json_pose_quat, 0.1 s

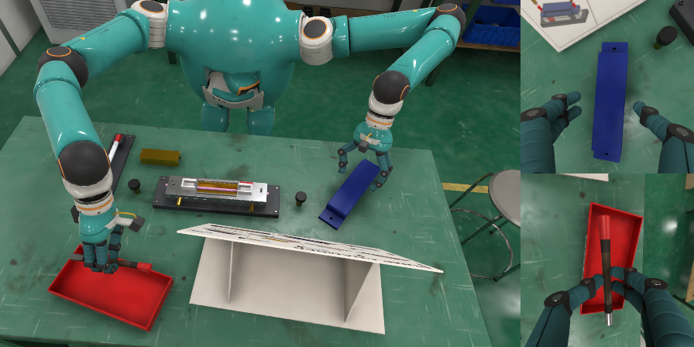R 732 -182 96, 31 -2 -95, 95 -5 31, 7, tips 0 -13 145, 12 12 146, -12 11 147. L 458 357 77, 33 -5 -94, -55 -82 -15, 74, tips 0 46 145, 12 -45 147, -12 -45 147. Base. Camera 971 96 757, -59 1 -81, -6 100 6
{"right": {"position": [0.732, -0.182, 0.096], "rotation": [0.113, 0.715, 0.682, 0.107], "gripper": 0.007, "thumb": [0.000, -0.013, 0.145], "index": [0.012, 0.012, 0.146], "middle": [-0.012, 0.011, 0.147]}, "left": {"position": [0.458, 0.357, 0.077], "rotation": [0.026, -0.939, 0.297, -0.170], "gripper": 0.074, "thumb": [0.000, 0.046, 0.145], "index": [0.012, -0.045, 0.147], "middle": [-0.012, -0.045, 0.147]}, "base": [0.000, 0.000, 0.000]}

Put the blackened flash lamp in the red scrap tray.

{"right": {"position": [0.762, -0.189, 0.094], "rotation": [0.126, 0.715, 0.677, 0.122], "gripper": 0.000, "thumb": [0.000, -0.003, 0.141], "index": [0.012, 0.005, 0.143], "middle": [-0.012, 0.003, 0.144]}, "left": {"gripper": 0.075, "thumb": [0.000, 0.047, 0.145], "index": [0.012, -0.046, 0.147]}}
